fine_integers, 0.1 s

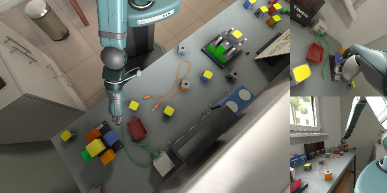R 578 -287 108, 12 -24 -96, 93 -30 19, 11, tips 17 28 106, 18 66 107, 7 43 75. Camera 686 -197 639, -25 7 -97, 34 94 -2
57826,-28718,10797,23373,16706,-639,1148,1722,2808,10639,1765,6577,10730,650,4334,7455

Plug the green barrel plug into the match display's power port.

57476,-29624,9664,24960,15461,378,1217,1739,2734,10630,1765,6584,10725,648,4340,7486
